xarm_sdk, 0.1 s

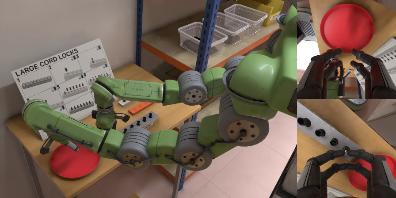R 562 171 44, 0 0 -100, -45 89 0, 4, tips 18 -11 130, 18 10 130, -18 7 130, -18 -6 130. L 607 303 104, 3 -45 -89, 100 7 0, 21, tips 18 19 146, 18 -19 146, -18 -18 146, -18 19 147. Base. Camera -24 780 943, 42 -64 -64, -81 -58 4
right.set_servo_cartesian([561.7, 170.7, 43.6, -179.9, -0.2, -153.5])
right.set_gripper_position(30)
right.move_thumb(18.4, -10.6, 130.2)
right.move_index(18.4, 9.8, 130.1)
right.move_middle(-18.4, 6.7, 129.7)
right.move_ring(-18.4, -5.8, 129.5)
left.set_servo_cartesian([606.8, 302.7, 104.4, 179.9, 27.0, 93.7])
left.set_gripper_position(144)
left.move_thumb(18.3, 18.5, 146.1)
left.move_index(18.4, -18.9, 146.2)
left.move_middle(-18.4, -18.4, 146.4)
left.move_ring(-18.4, 18.8, 146.6)
base.move(0.0, 0.0, 0.0)

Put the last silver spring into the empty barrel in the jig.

right.set_servo_cartesian([561.9, 170.8, 43.9, -179.9, -0.1, -153.4])
right.set_gripper_position(42)
right.move_thumb(18.4, -12.2, 130.3)
right.move_index(18.4, 10.7, 130.0)
right.move_middle(-18.4, 7.7, 129.7)
right.move_ring(-18.4, -6.8, 129.6)
left.set_servo_cartesian([607.0, 302.6, 104.4, 179.9, 27.0, 93.7])
left.set_gripper_position(145)
left.move_thumb(18.3, 19.1, 146.0)
left.move_index(18.4, -19.1, 146.3)
left.move_middle(-18.4, -18.2, 146.7)
left.move_ring(-18.4, 18.9, 146.6)
base.move(-0.1, -0.1, 0.0)
